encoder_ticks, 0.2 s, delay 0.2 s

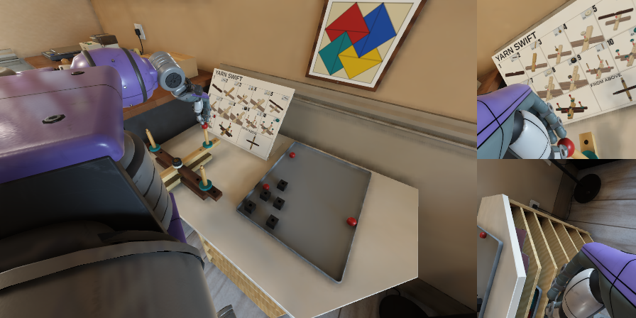R joints -31 37 -19 132 -144 4 -99, 171 -53 12, 23 96 -15, 70 -27 -66, 4, tips 15 37 125, 21 56 125, 4 56 125, -12 57 122. L joints 122 126 -93 112 68 -56 37, 284 619 186, 0 0 -100, -72 -69 0, 8, tips 15 -36 123, 23 -59 125, 6 -59 124, -10 -40 65. Torso joints 332. Base. Head 63 44. Camera 150 73 516, 33 64 -70, 89 -46 0
1690,2467,1836,3546,406,2095,924,4,15,37,125,21,56,125,4,56,125,-12,57,122,3440,3477,993,3324,2818,1415,2474,8,15,-36,123,23,-59,125,6,-59,124,-10,-40,65,332,0,0,2048,2763,2549

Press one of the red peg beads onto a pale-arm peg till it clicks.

1690,2467,1836,3546,406,2095,924,4,16,38,124,21,56,125,4,57,125,-12,57,122,3441,3476,993,3324,2818,1415,2474,0,16,-44,121,23,-56,123,6,-56,123,-10,-40,65,332,0,0,2048,2763,2549
